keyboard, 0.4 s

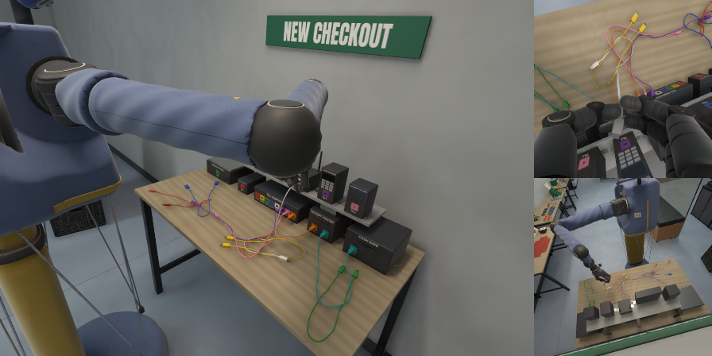R 132 488 923, -4 97 24, -41 -24 88, 0, tips 0 -14 159, 15 5 160, -15 12 160. Base. Camera 787, 3 45 89, 100 -6 0

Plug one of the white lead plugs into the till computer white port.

> a2 r108 w8 i10 q20 l4 x1
